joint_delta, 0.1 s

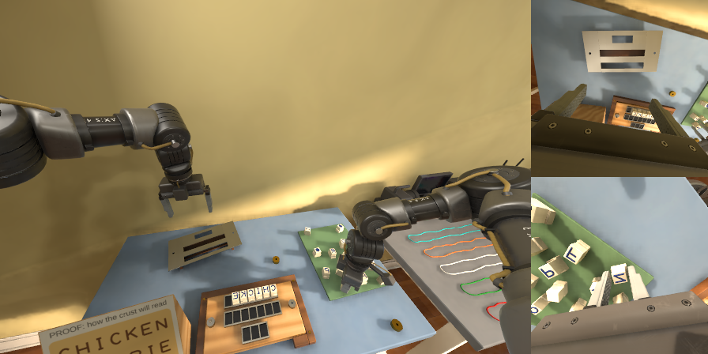R joints 95 51 -125 124 -62 -14 108, 392 -342 35, 0 0 -100, -78 63 0, 31. L joints 116 10 -117 77 -75 29 155, 597 139 263, 0 0 -100, 0 -100 0, 110. Torso joints 802. Base. Camera 138 -17 659, 83 -16 -54, -19 -98 0

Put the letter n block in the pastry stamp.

R501500501501499501505469 B500500500
